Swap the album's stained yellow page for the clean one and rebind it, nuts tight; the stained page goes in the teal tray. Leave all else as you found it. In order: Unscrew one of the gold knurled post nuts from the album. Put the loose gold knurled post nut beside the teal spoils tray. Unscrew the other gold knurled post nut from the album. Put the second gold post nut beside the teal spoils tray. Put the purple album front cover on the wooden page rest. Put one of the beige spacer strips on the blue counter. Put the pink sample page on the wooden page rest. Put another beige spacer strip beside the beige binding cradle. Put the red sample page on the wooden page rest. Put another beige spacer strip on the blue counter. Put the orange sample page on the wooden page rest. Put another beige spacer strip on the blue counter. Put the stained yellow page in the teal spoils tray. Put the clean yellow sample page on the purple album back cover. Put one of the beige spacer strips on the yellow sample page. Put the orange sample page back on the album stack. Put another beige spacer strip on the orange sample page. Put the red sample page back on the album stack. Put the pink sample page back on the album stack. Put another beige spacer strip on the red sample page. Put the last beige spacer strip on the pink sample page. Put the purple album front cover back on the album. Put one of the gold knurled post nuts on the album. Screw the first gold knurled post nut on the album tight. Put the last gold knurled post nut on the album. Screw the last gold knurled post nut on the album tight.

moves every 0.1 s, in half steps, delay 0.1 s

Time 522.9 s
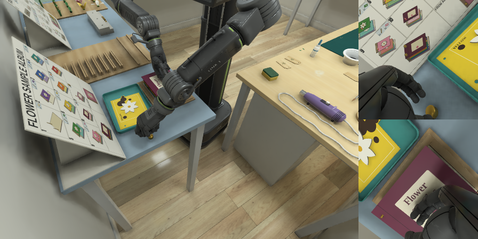C550 R486621406549521416489598518017t513524604i520555605m505553604r492534556l482533550e432582503 L476633347500600501593500538026t513480604i520442606m505441605r492466555l482467550e553551388

Rm500510502
hold
hold
hold
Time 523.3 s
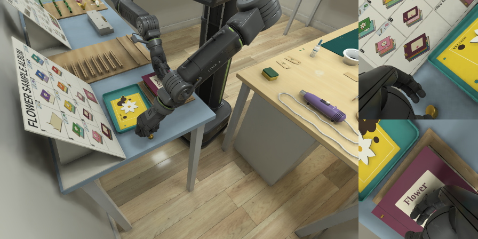C550 R486621406549521416489598518018t513524604i520555605m505554605r492534556l482533550e432582503 L476633347500600501593500538026t513480604i520442606m505441605r492466555l482467550e553551388

hold
Rm501509501
hold
hold
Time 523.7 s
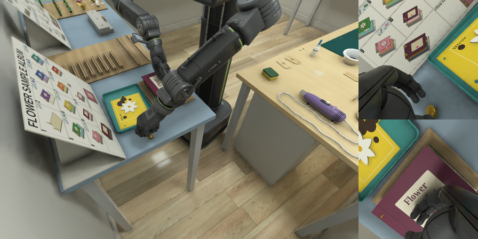C550 R486620406549521416489598518018t513524604i520555605m505555605r492534556l482533550e432582503 L476633347500600501593500538026t513480604i520442606m505441605r492466555l482467550e553551388

hold
hold
hold
Rm500509501
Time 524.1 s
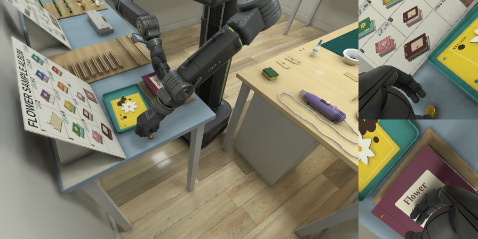C550 R486621406549521416489598518018t513524604i520555605m506555605r492534556l482533550e432582503 L476633347500600501593500538026t513480604i520442606m505441605r492466555l482467550e553551388

hold
hold
hold
hold
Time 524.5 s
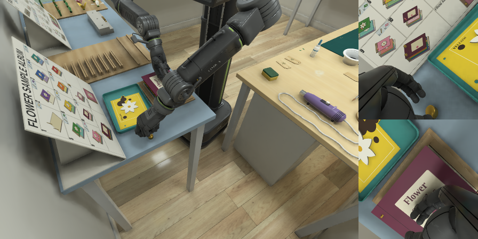C550 R486620406549521416489598518018t513524604i520555605m505555605r492534556l482533550e432582503 L476633347500600501593500538026t513480604i520442606m505441605r492466555l482467550e553551388

hold
hold
hold
hold
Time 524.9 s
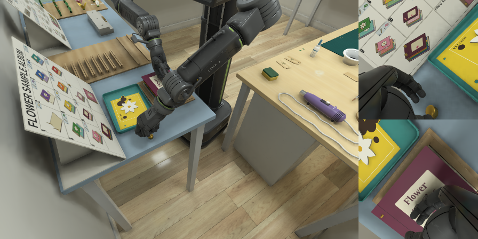C550 R486620406549521416489598518018t513524604i520555605m505555605r492534556l482533550e432582503 L476633347500600501593500538026t513480604i520442606m505441605r492466555l482467550e553551388

hold
hold
hold
hold
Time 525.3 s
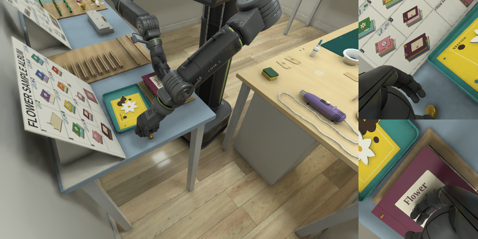C550 R486621406549521416489598518018t513524604i520555605m505555605r492534556l482533550e432582503 L476633347500600501593500538026t513480604i520442606m505441605r492466555l482467550e553551388

hold
hold
hold
hold
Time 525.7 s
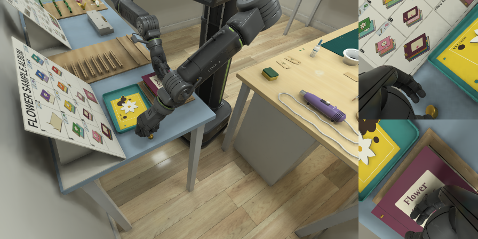C550 R486620406549521416489598518018t513524604i520555605m505555605r492534556l482533550e432582503 L476633347500600501593500538026t513480604i520442606m505441605r492466555l482467550e553551388

hold
hold
hold
hold
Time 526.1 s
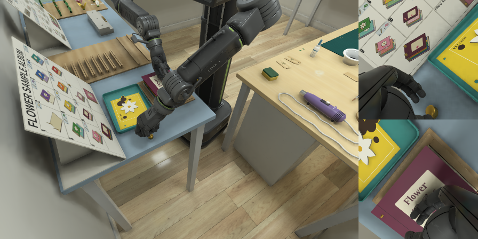C550 R486620406549521416489598518018t513524604i520555605m505555605r492534556l482533550e432582503 L476633347500600501593500538026t513480604i520442606m505441605r492466555l482467550e553551388

hold
Rm500508501
hold
hold
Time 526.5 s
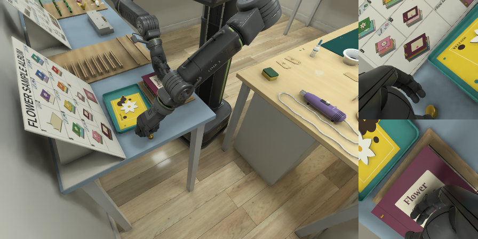C550 R486621406549521416489598518018t513524604i520555605m505555605r492534556l482533550e432582503 L476633347500600501593500538026t513480604i520442606m505441605r492466555l482467550e553551388

hold
hold
hold
hold
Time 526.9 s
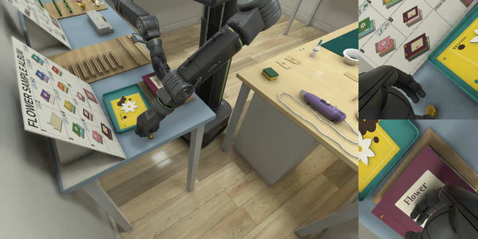C550 R486621406549521416489598518018t513524604i520555605m505555605r492534556l482533550e432582503 L476633347500600501593500538026t513480604i520442606m505441605r492466555l482467550e553551388

hold
hold
hold
Rm501508500
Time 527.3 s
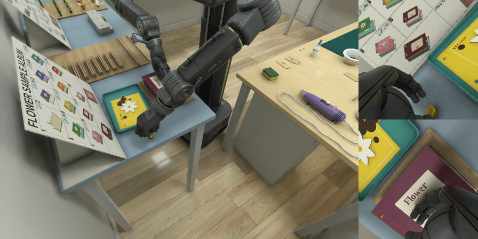C550 R486621406549521416489598518018t513524604i520555605m505554605r492534556l482533550e432582503 L476633347500600501593500538026t513480604i520442606m505441605r492466555l482467550e553551388

hold
hold
hold
Rm500510502
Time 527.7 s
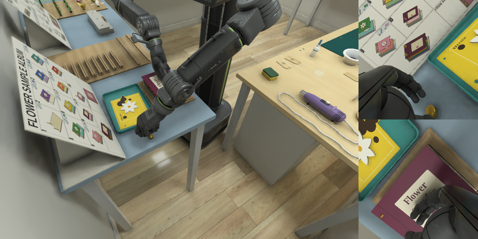C550 R486620406549521416489598518017t513524604i520555605m506553604r492534556l482533550e432582503 L476633347500600501593500538026t513480604i520442606m505441605r492466555l482467550e553551388

hold
hold
hold
hold
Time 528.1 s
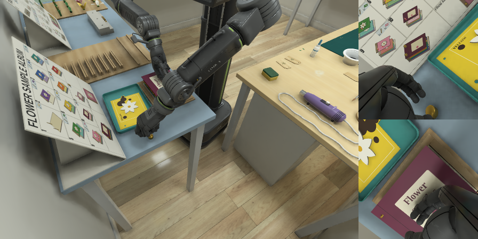C550 R486620406549521416489598518018t513524604i520555605m505555605r492534556l482533550e432582503 L476633347500600501593500538026t513480604i520442606m505441605r492466555l482467550e553551388

L500498503
hold
hold
hold
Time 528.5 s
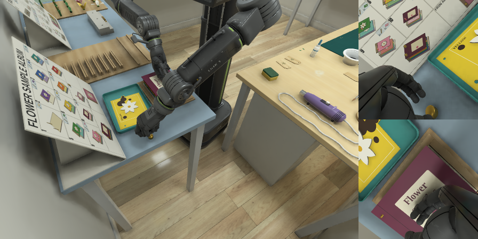C550 R486620406549521416489598518018t513524604i520555605m505555605r492534556l482533550e432582503 L476633347500600501593500538026t513480604i520442606m505441605r492466555l482467550e553551388

hold
hold
hold
hold
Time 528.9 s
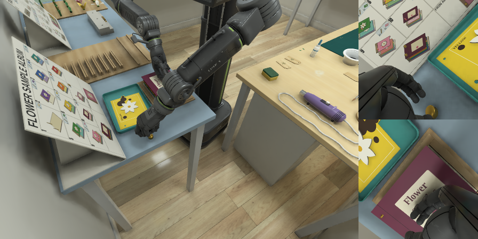C550 R486620406549521416489598518018t513524604i520555605m505555605r492534556l482533550e432582503 L476633347500600501593500538026t513480604i520442606m505441605r492466555l482467550e553551388

hold
hold
hold
hold
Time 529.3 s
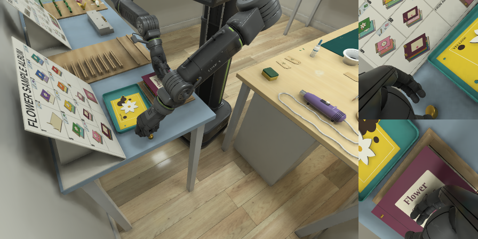C550 R486620406549521416489598518018t513524604i520555605m505555605r492534556l482533550e432582503 L476633347500600501593500538026t513480604i520442606m505441605r492466555l482467550e553551388

hold
hold
hold
hold
